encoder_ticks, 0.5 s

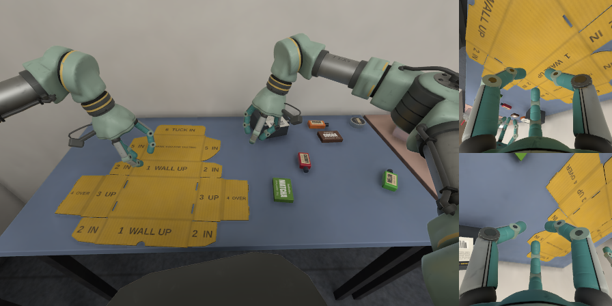R joints 96 38 -91 80 -102 98 101, 577 -188 129, 0 31 -95, 0 95 31, 37, tips 0 -26 147, 23 13 146, -23 13 147. L joints 95 34 -88 85 -107 102 77, 552 141 131, -3 -26 -97, 53 81 -24, 37, tips 0 26 147, 23 -13 147, -23 -13 147. Torso joints 259. Base. Camera 108 -16 520, 71 -14 -69, -19 -98 0
3144,2485,1012,2953,882,3165,3193,37,0,-26,147,23,13,146,-23,13,147,3130,2440,1048,3016,828,3210,2922,37,0,26,147,23,-13,147,-23,-13,147,259,0,0,2048

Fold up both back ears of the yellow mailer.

3144,2484,1012,2953,882,3165,3193,37,0,-26,147,23,13,147,-23,13,147,3110,2474,1074,2974,825,3215,3120,38,0,26,147,23,-14,147,-23,-14,147,259,0,0,2048
